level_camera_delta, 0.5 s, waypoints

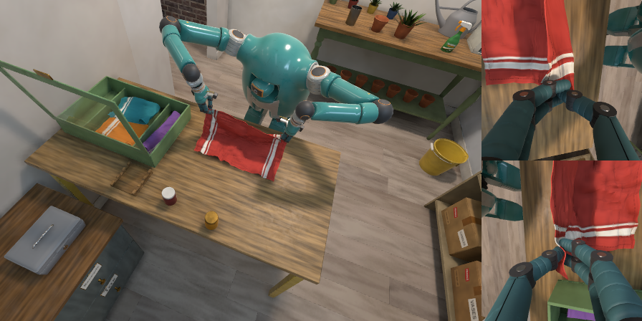R -71 854 898, 31 94 12, -31 21 -93, 0, tips 0 -3 145, 12 4 147, -12 3 147. L 290 864 763, -7 97 25, 37 -21 90, 0, tips 0 2 143, 12 4 143, -12 -2 146. Base. Camera 1021, 8 81 58, 100 -9 0

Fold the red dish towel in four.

R486519462499500500500t500521488i500482490m500482491 L488516460499500500500t500485491i500508495m500516491 B500500500
